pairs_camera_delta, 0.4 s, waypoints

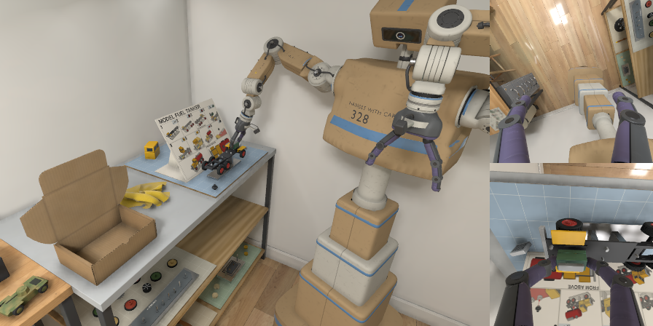R -48 -95 1438, -33 74 58, -48 40 -78, 39, tips 0 -28 146, 0 28 146. L 357 20 665, -3 89 46, -66 -36 66, 126, tips 0 75 146, 0 -74 147. Base. Camera 690, 3 -89 -46

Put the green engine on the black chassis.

R: position x=+0 y=+8 z=+4 grip=-15 thumb thumb_x=+0 thumb_y=+14 thumb_z=-4 index index_x=+0 index_y=-19 index_z=-6 | L: position x=+0 y=+0 z=+0 | base forward=+0 left=+0 turn_left=+0.0
